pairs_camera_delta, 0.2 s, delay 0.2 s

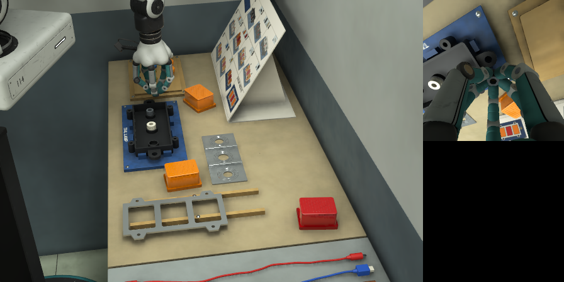R -158 -147 1691, 3 82 57, 95 -20 24, 14, tips 0 -15 146, 15 -5 145, 9 11 146, -9 12 145, -15 -5 146. Base. Camera 901, -3 -82 -57

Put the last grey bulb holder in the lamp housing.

position x=+3 y=+58 z=-89 rotation rx=+0.0 ry=+12.7 rz=+8.8 grip=-14 thumb thumb_x=+0 thumb_y=+7 thumb_z=-4 index index_x=-9 index_y=+2 index_z=-5 middle middle_x=-7 middle_y=-9 middle_z=-6 ring ring_x=+6 ring_y=-8 ring_z=-5 little little_x=+11 little_y=+2 little_z=-6 | base forward=+0 left=+0 turn_left=+0.0
